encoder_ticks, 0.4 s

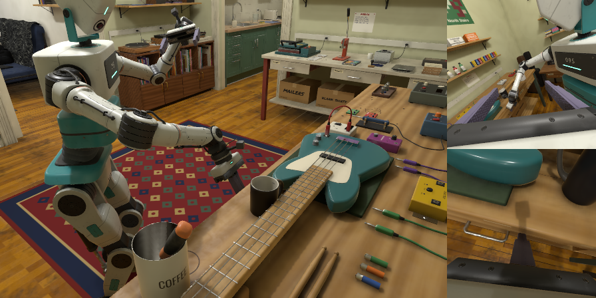R joints 77 44 -104 88 -135 69 100, 590 -339 49, 43 -34 -84, -62 -78 0, 0. L joints 54 38 -10 103 -53 89 -46, 389 109 501, -14 -97 -21, -95 19 -24, 128. Torso joints 370. Camera 403 -1170 696, 11 88 -46, 99 -13 -1
2925,2548,869,3054,512,2833,3182,0,2668,2483,1932,3223,1446,3056,1519,128,370

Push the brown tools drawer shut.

2937,2555,877,3182,487,2934,3258,40,2668,2483,1932,3223,1445,3056,1519,128,370
